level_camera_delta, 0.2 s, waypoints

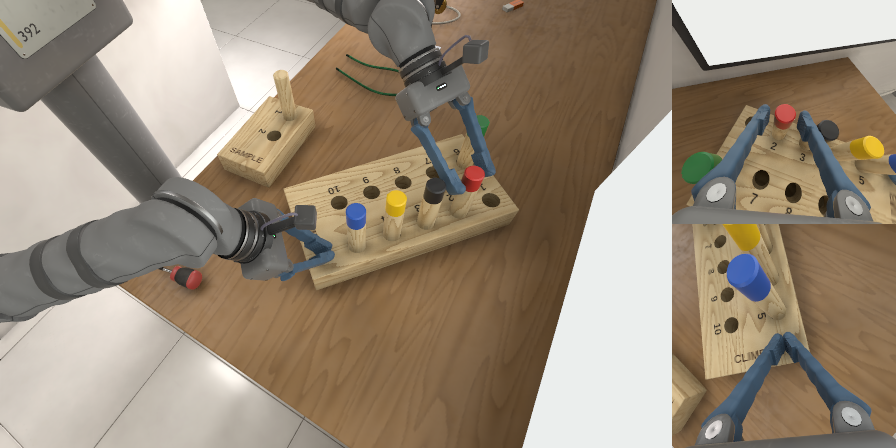R -56 511 257, 51 82 26, 25 14 -96, 0. L 179 438 345, 42 62 -66, -85 0 -53, 44. Camera 1427, -6 85 52, 100 7 0

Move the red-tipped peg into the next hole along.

R500512500500500501501 L501511500500500500500
